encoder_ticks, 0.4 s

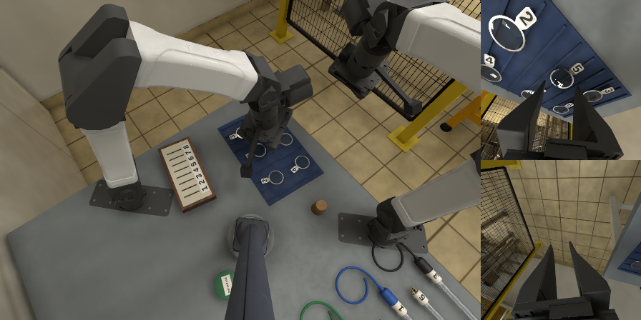R joints 26 -1 108 55 104 -32, 361 -227 124, 38 -9 -92, -75 56 -37, 26. L joints 60 14 110 44 99 40, 232 6 30, 25 -10 -96, 32 95 -2, 47. Camera -99 9 624, 43 6 -90, 14 -99 0
2340,2033,3273,2679,3237,1689,26,2727,2202,3296,2550,3180,2503,47

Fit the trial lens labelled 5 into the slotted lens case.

2340,2033,3273,2679,3237,1689,26,2717,2281,3205,2644,3181,2607,47
